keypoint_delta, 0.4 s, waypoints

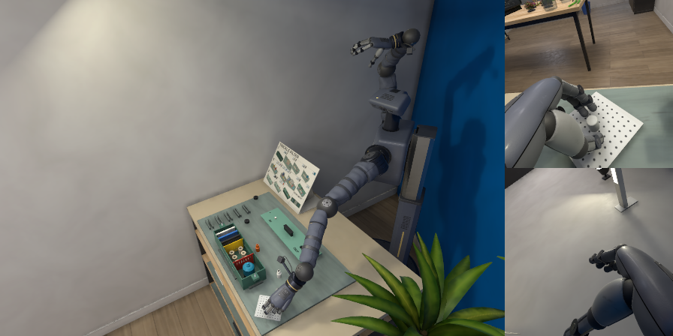R 491 393 1514, -62 73 29, -78 -60 -16, 96, tips 15 -12 123, 21 106 124, 4 106 125, -13 107 122, -28 104 102. L -41 1184 777, -39 90 19, 63 11 77, 32, tips 15 -23 124, 24 -71 126, 6 -71 126, -10 -40 66, -22 -39 59. Base. Camera 1219, -5 53 84, 100 10 0

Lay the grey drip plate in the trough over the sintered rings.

R499500500 L499501500490499487511503513t499492500i500512499m500510499r500500499l500500500 B500500500
